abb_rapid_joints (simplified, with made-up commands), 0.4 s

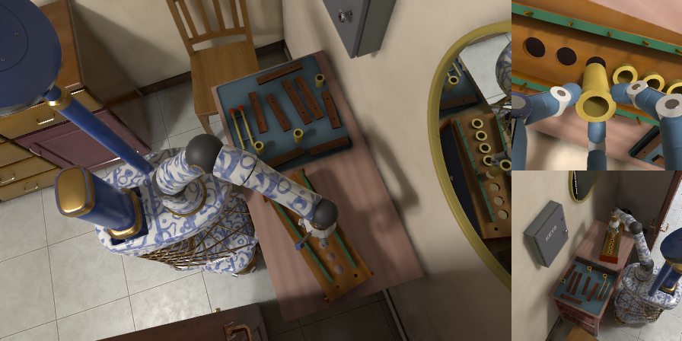R joints 19 28 -21 92 12 64 -133, 459 -269 222, 0 2 -100, 0 100 2, 31, tips 0 -24 146, 20 11 146, -20 12 146. Torso joints 548. Base. Camera 341 -434 1400, -1 33 -94, 95 -29 -11
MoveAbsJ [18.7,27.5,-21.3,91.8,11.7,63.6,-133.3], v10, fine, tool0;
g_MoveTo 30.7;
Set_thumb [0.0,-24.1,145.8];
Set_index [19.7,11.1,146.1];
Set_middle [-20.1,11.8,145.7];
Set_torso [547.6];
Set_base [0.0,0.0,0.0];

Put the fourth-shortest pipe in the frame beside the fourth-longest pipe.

MoveAbsJ [18.8,27.8,-21.1,92.8,11.8,62.0,-133.4], v20, fine, tool0;
g_MoveTo 15.8;
Set_thumb [0.0,-14.6,141.8];
Set_index [6.2,3.7,139.7];
Set_middle [-8.0,4.8,139.8];
